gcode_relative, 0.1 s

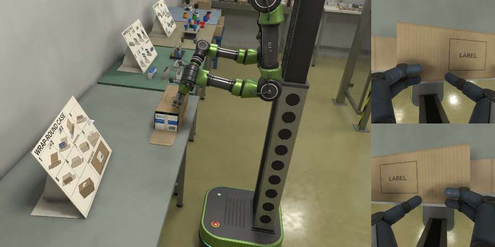R 417 -93 131, 33 18 -92, 7 -98 -17, 40, tips 0 -29 130, 12 28 131, -12 28 131. L 418 95 132, 33 -17 -93, -5 -98 17, 40, tips 0 29 129, 12 -28 131, -12 -28 131. Base. Camera 163 1673 908, 11 -87 -49, -98 -16 6

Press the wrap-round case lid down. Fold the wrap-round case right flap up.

T1 G91 G1 X0.4 Y-0.3 Z-3.1 A0.0 B0.0 C0.0 S39.4
T2 G91 G1 X0.2 Y0.1 Z-3.3
